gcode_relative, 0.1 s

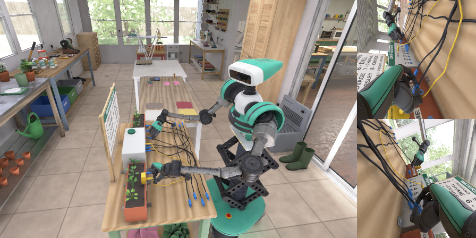R 645 -97 64, 60 35 -72, -2 91 42, 2, tips 18 34 106, 18 57 108, 6 45 63, -10 43 56, -22 42 51. L 647 268 64, 61 0 -79, -1 100 0, 3, tips 18 -33 107, 19 -57 109, 6 -46 62, -10 -43 55, -22 -42 50. Base. Camera 640 1030 864, -14 -86 -49, -99 14 3

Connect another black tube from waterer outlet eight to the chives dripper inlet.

T1 G91 G1 X0.5 Y1.2 Z-8.4 A-0.3 B1.0 C1.0 S0.0
T2 G91 G1 X-2.1 Y0.3 Z-7.1 A-0.1 B0.5 C0.0 S0.0
